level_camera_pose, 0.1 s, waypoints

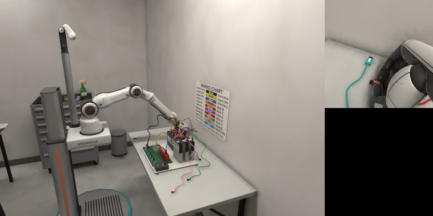R 163 814 1798, -14 91 38, 95 1 33, 0, tips 24 50 154, 26 80 156, 9 61 99, -14 57 89, -30 57 80. Base. Camera 814, 0 29 96, 100 1 0
R541704699486591538595501533000t500500500i500500500m500500500r500500500l500500500 B500500500

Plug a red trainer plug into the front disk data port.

R540703700t502516492i503483491m500501498r500500497l501500497
